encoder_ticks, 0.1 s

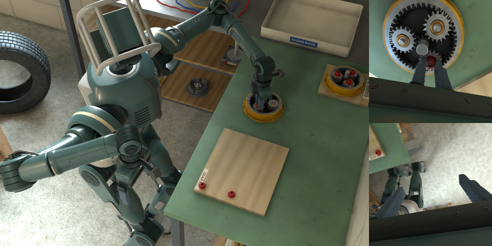R joints 18 118 16 127 -48 99 -140, 258 -326 335, 0 0 -100, 0 -100 0, 110. L joints 89 75 -102 107 -94 77 -108, 406 380 56, 0 0 -100, 63 -78 0, 18. Torso joints 411. Base. Camera 730 -944 1500, -29 58 -76, 90 43 -2
2247,3385,2228,3488,1505,3174,450,110,3057,2896,886,3266,973,2928,816,18,411,0,0,2048

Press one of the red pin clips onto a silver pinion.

2233,3395,2237,3482,1508,3168,447,110,3034,2889,874,3253,961,2897,814,8,410,0,0,2048
